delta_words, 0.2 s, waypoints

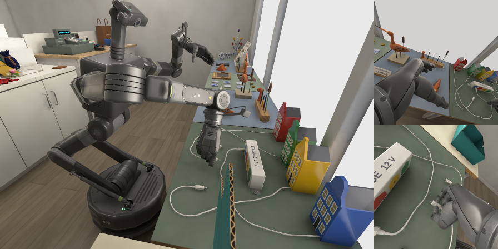R 96 436 523, 5 98 18, -29 19 -94, 0, tips 18 37 105, 19 57 107, 6 45 63, -10 42 57, -22 41 51. L 92 172 1050, 19 59 -79, -96 -5 -26, 96, tips 15 12 123, 21 -106 124, 4 -106 125, -13 -107 122, -28 -104 102. Base. Camera 456, 0 48 88, 100 -1 0

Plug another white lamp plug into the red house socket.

R right 44 up 7 away 18 tipaway 10 ccw 2 tipright 2t504523485i505478484m500500500r500500500l500501499 L right 0 B500500500
